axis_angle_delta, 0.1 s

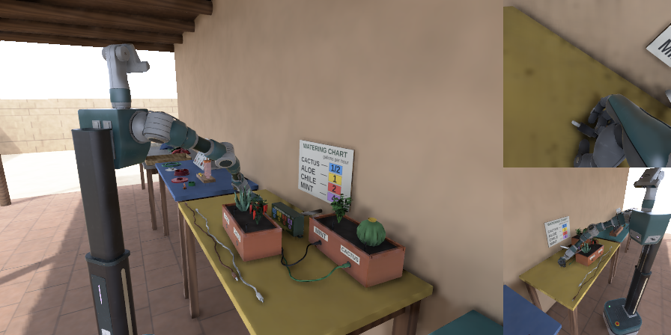R 677 -316 -5, 7 6 -100, 66 -75 0, 16, tips 17 24 106, 17 69 107, 6 43 74, -10 41 66, -22 40 59. Base. Camera -773 -872 626, 91 36 -23, 37 -93 -1

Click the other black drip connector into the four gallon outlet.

position: -0.1 0.1 -0.2; rotation: 0.31 0.84 0.45 0.1; gripper: 1.0; thumb: 0.0 0.5 0.1; index: 0.0 -0.4 0.1; middle: 0.0 0.0 -0.1; ring: 0.0 0.0 0.0; little: 0.0 0.0 -0.1
base: 0.0 0.0 0.0
